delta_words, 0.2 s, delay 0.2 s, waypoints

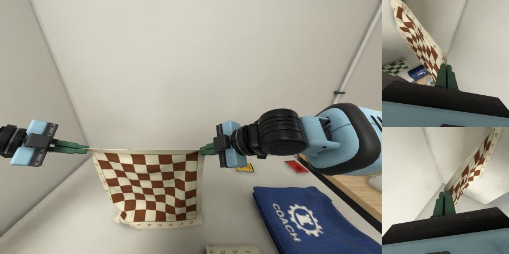R 43 236 327, -61 59 53, 2 68 -73, 2. L -341 234 332, 61 58 54, 1 -68 73, 2. Base. Head 0 25. Camera 1441, 0 42 91, 100 0 0

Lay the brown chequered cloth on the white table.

R left 1 down 34 away 37 ccw 2 tipleft 2 close 1 L down 34 away 37 cw 2 tipright 2 close 2 B499500500 E500501
